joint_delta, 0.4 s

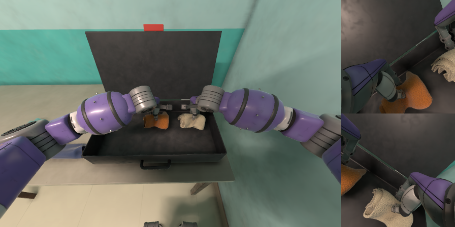R joints 87 42 -78 110 33 -76 70, 535 -111 87, 1 0 -100, 100 0 1, 9, tips 14 25 125, 21 49 125, 8 49 126, -13 48 122. L joints 81 34 -70 109 28 -83 68, 532 71 88, 1 0 -100, -100 0 -1, 10, tips 16 -24 125, 21 -49 125, 8 -50 126, -13 -48 122. Torso joints 439. Base. Head 0 49. Camera 161 0 520, 66 0 -75, 0 -100 0

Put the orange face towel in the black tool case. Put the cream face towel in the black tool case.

R487497496490485514502491t504535488i498482491m497489494r500499500 L487499495491485515503490t503463487i498519491m497510495r500501500 B500500500
